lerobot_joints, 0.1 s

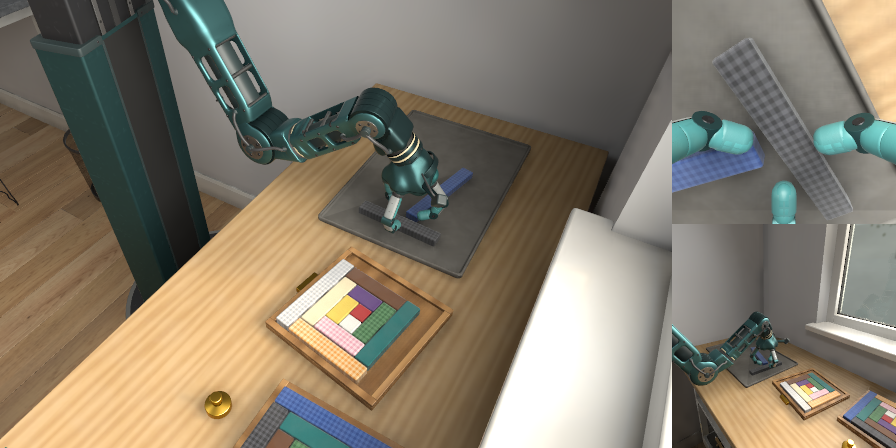R joints 13 22 104 17 -90 158, 532 -69 783, 0 1 -100, -97 -25 0, 47, tips 0 -32 136, 27 16 136, -27 16 136. Torso joints 554. Base. Camera 634 -785 1473, -23 67 -70, 95 32 0
{"j1.pos": 12.8, "j2.pos": 22.5, "j3.pos": 104.1, "j4.pos": 17.5, "j5.pos": -90.0, "j6.pos": 158.5, "grip.pos": 32, "thumb_x.pos": 0.0, "thumb_y.pos": -32.2, "thumb_z.pos": 136.3, "index_x.pos": 27.1, "index_y.pos": 15.7, "index_z.pos": 136.2, "middle_x.pos": -27.3, "middle_y.pos": 15.7, "middle_z.pos": 136.5, "t1.pos": 553.9, "forward.pos": 0.0, "left.pos": 0.0, "turn_left.pos": 0.0}

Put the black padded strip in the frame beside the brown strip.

{"j1.pos": 12.8, "j2.pos": 21.8, "j3.pos": 103.2, "j4.pos": 17.5, "j5.pos": -88.4, "j6.pos": 158.0, "grip.pos": 32, "thumb_x.pos": 0.0, "thumb_y.pos": -32.8, "thumb_z.pos": 136.8, "index_x.pos": 26.9, "index_y.pos": 15.7, "index_z.pos": 135.8, "middle_x.pos": -27.1, "middle_y.pos": 15.8, "middle_z.pos": 136.1, "t1.pos": 553.9, "forward.pos": 0.0, "left.pos": 0.0, "turn_left.pos": 0.0}
